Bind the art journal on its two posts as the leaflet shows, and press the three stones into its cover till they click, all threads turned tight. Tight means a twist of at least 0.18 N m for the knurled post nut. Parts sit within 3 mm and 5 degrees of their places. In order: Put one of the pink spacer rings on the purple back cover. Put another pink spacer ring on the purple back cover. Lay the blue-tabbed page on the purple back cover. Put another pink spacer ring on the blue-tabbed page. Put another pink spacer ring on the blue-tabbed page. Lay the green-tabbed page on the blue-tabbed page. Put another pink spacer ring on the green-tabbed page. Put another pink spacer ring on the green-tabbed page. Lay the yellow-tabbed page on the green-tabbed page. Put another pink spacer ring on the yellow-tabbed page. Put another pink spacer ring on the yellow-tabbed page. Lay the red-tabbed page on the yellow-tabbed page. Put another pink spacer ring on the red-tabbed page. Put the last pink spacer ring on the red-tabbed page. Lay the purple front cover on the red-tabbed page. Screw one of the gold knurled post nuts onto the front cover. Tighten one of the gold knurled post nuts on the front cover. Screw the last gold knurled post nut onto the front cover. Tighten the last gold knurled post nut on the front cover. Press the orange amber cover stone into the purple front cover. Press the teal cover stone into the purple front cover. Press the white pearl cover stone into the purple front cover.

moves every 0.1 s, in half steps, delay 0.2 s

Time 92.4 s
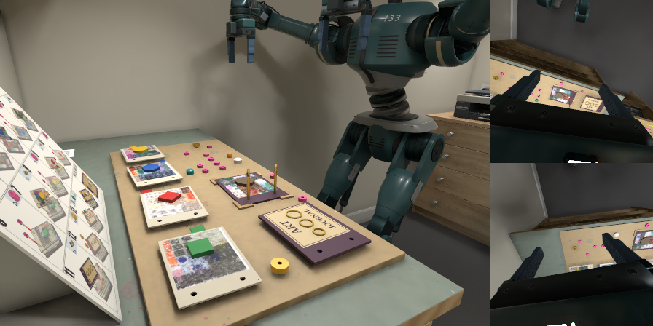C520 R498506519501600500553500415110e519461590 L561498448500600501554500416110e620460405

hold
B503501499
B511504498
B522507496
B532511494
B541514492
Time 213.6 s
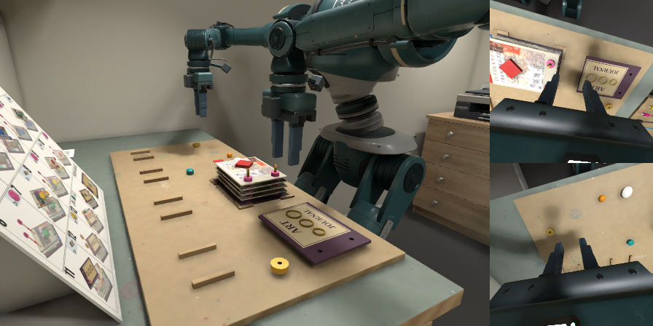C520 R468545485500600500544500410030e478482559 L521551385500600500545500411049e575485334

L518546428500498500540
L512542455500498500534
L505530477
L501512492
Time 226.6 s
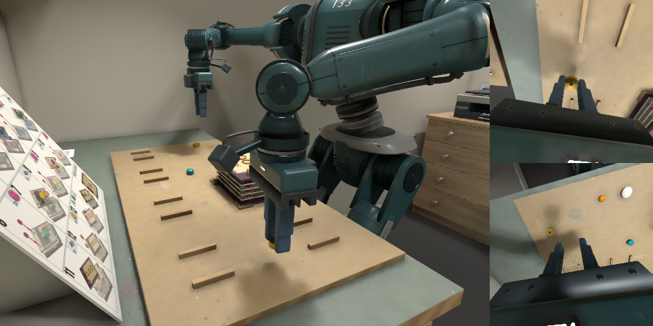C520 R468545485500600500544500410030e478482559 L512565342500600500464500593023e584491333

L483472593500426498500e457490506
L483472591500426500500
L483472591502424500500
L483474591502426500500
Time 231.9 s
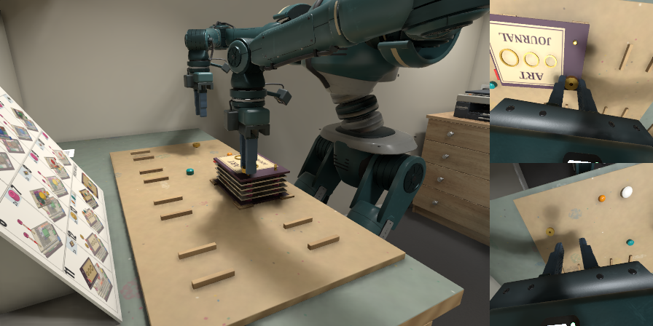C520 R468545485500600500544500410030e478482559 L502557392500600501521500402023e555485342

L498502500500560502500
L500502500500522502500
L500502500500504500500
hold
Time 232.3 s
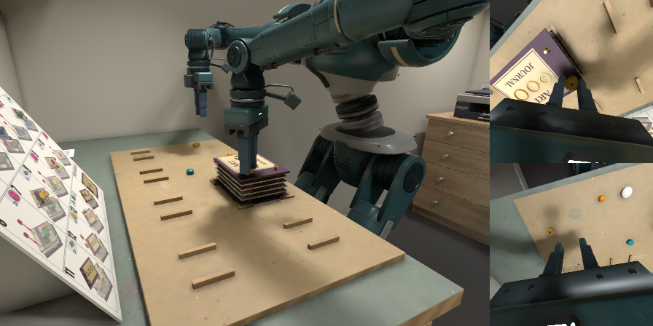C520 R468545485500600500544500410030e478482559 L502557392500600500458500409023e555483342

hold
L500502500500498500510
hold
L498502500
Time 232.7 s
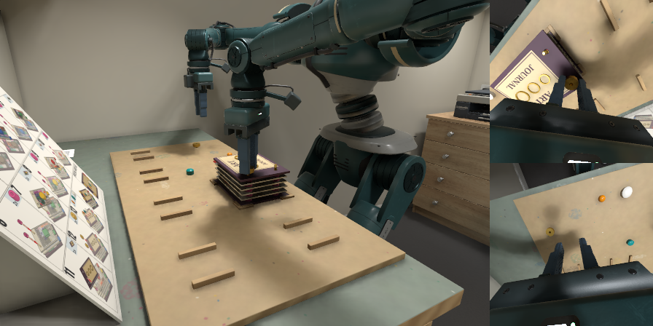C520 R468545485500600500544500410030e478482559 L502557392500600500456500410023e555483342

hold
L500500500500492500500
L500498500500454500500
L500498500500412500500
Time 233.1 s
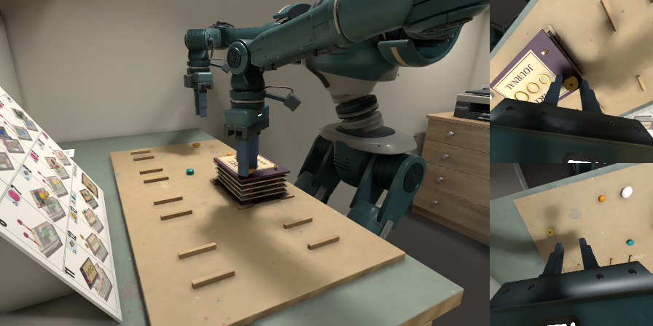C520 R468545485500600500544500410030e478482559 L502558392500600500457500410033e555484342

L500500500500394500500
L500500500500390500500
L500500500500388500500e498498500
L500500500500390500500
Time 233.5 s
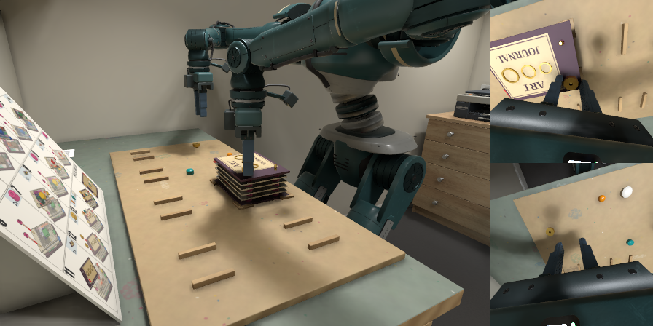C520 R468545485500600500544500410030e478482559 L502557392500600500510500401033e555485342

L500500502500390500500
L500500500500390500500
L500500500500388500500
L500500500500388500500
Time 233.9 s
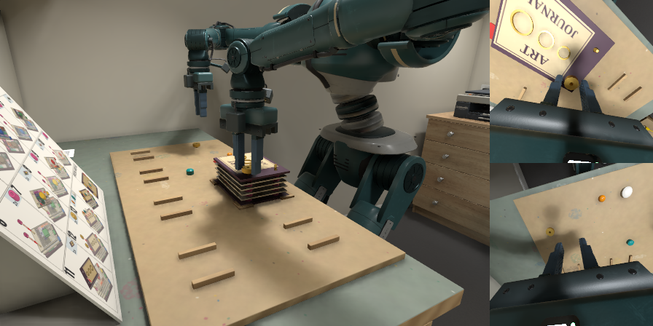C520 R468545485500600500544500410030e478482559 L502557392500600500581500441033e555485342

L500500500500390500500e500502500
L500500500500388500500
L500500500500388500500
L500500500500390500500
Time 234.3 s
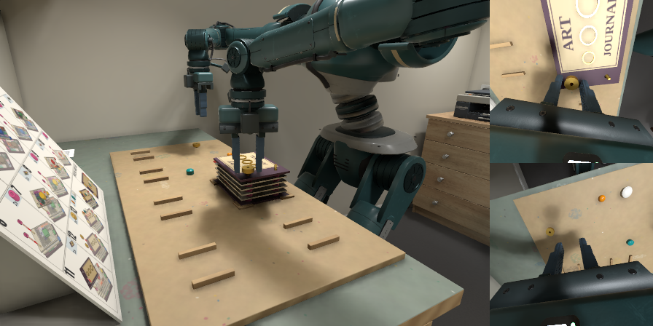C520 R468545485500600500544500410030e478482559 L502557392500600500598500520033e555487342

L500500500500390500500
L500500500500388502500e502498498
L500500500500388500500
L500500500500388500500
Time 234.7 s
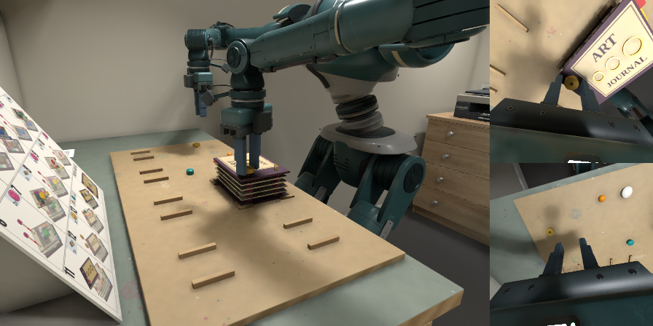C520 R468545485500600500544500410030e478482559 L502557392501600500551500586033e556488342

L500500500500388500500
L500500500500390500500
L500500500500388500500
L500500500500390500500
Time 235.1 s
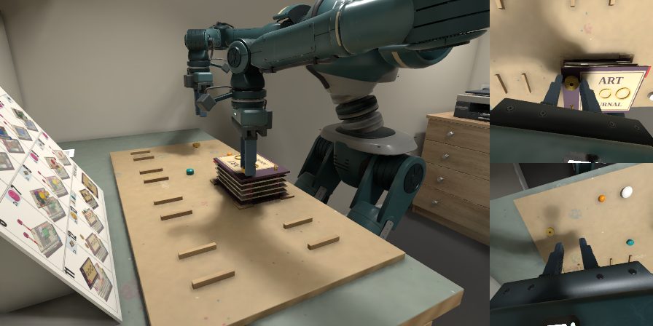C520 R468545485500600500544500410030e478482559 L502557392500600500470500595033e556489341

L500500500500390500500e500502500
L500500500500388500500
L500500500500388500500
L500500500500398500500
